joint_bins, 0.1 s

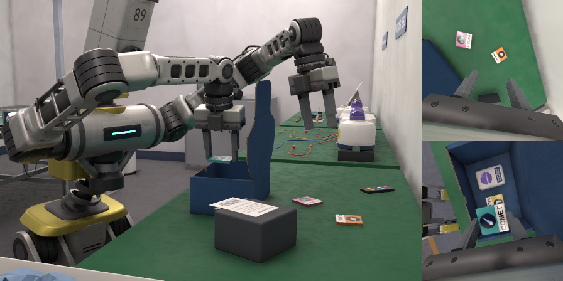R joints 119 0 -92 86 -55 80 -28, 334 122 135, -8 18 -98, 92 39 -1, 55. L joints 131 30 -114 68 -66 95 -73, 537 225 219, 19 5 -98, 95 -27 17, 60. Torso joints 230. Base. Camera 1034 -714 332, -65 74 -15, 75 66 0

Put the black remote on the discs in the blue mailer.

127 126 129 125 128 128 126 119 127 137 126 132 121 126 119 139 128 128 128 128
